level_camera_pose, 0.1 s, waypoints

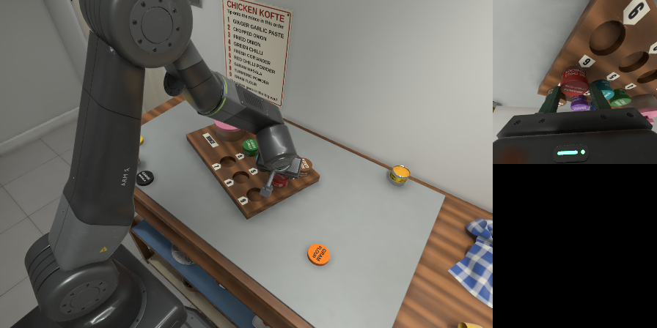R 102 616 568, 16 87 47, -95 0 32, 55. Base. Camera 701, 0 71 70, 100 0 0
R526654392516587547405500532055 B500500500

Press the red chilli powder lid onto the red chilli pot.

R526654392516587548405500531043
